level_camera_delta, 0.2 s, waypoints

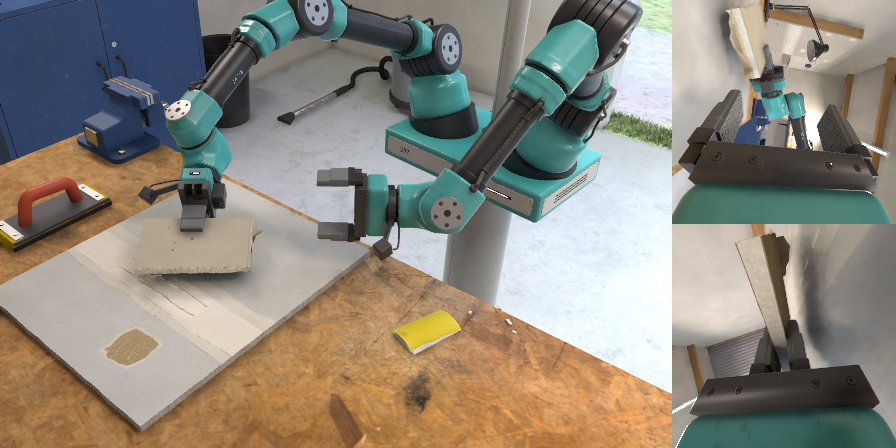R -248 665 929, 1 29 -96, 0 96 29, 12. L -21 610 922, -100 -1 1, 1 -100 1, 94. Camera 736, 0 58 82, 100 0 0

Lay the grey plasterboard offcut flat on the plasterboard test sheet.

R491505490515501500497 L501498500500500500500
